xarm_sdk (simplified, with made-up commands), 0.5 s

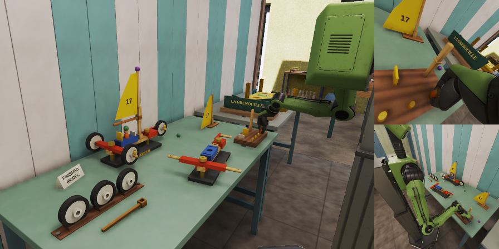R 418 -365 44, 0 0 -100, 77 -64 0, 7, tips 15 31 124, 16 62 125, 6 44 71, -10 40 62. Base. Camera -93 942 493, 60 -74 -31, -77 -64 3
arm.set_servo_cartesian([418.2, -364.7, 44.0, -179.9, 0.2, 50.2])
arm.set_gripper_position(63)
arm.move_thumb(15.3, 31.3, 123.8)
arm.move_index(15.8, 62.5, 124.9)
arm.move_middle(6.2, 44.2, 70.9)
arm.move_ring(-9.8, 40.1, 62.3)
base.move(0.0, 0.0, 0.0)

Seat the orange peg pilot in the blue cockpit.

arm.set_servo_cartesian([418.3, -365.0, 51.5, -179.9, 0.2, 49.5])
arm.set_gripper_position(0)
arm.move_thumb(16.2, 43.3, 120.3)
arm.move_index(17.0, 51.9, 121.5)
arm.move_middle(6.3, 44.3, 66.5)
arm.move_ring(-9.8, 41.1, 56.9)
